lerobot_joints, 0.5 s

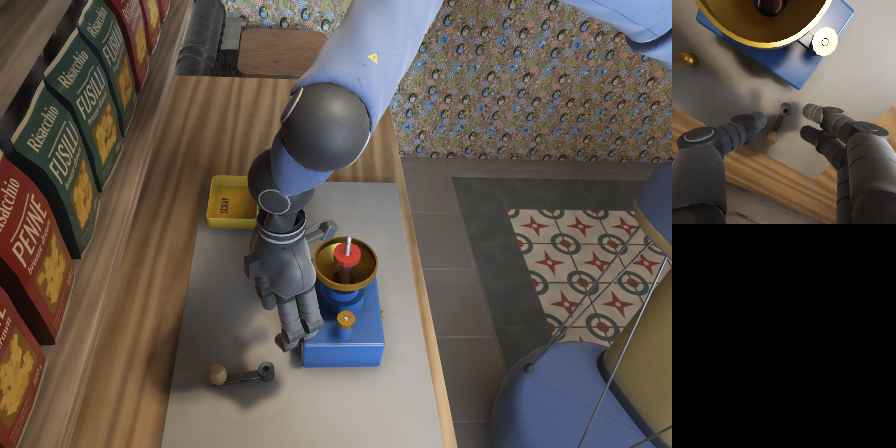R joints 116 17 -124 79 -69 28 47, 913 -109 153, 1 0 -100, -21 98 0, 44, tips 0 -34 177, 15 32 178, -15 32 178. Torso joints 591. Camera 1049 345 843, -29 -63 -72, -93 36 7
{"j1.pos": 115.9, "j2.pos": 17.4, "j3.pos": -124.1, "j4.pos": 78.8, "j5.pos": -68.9, "j6.pos": 28.3, "j7.pos": 47.5, "grip.pos": 29, "thumb_x.pos": 0.0, "thumb_y.pos": -33.8, "thumb_z.pos": 176.7, "index_x.pos": 15.2, "index_y.pos": 32.5, "index_z.pos": 177.9, "middle_x.pos": -15.2, "middle_y.pos": 32.3, "middle_z.pos": 177.9, "t1.pos": 591.5}

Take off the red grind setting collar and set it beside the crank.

{"j1.pos": 123.4, "j2.pos": 25.1, "j3.pos": -121.5, "j4.pos": 93.2, "j5.pos": -72.3, "j6.pos": 28.5, "j7.pos": 52.2, "grip.pos": 29, "thumb_x.pos": 0.0, "thumb_y.pos": -33.4, "thumb_z.pos": 176.6, "index_x.pos": 15.2, "index_y.pos": 32.4, "index_z.pos": 178.0, "middle_x.pos": -15.2, "middle_y.pos": 33.4, "middle_z.pos": 177.9, "t1.pos": 591.0}
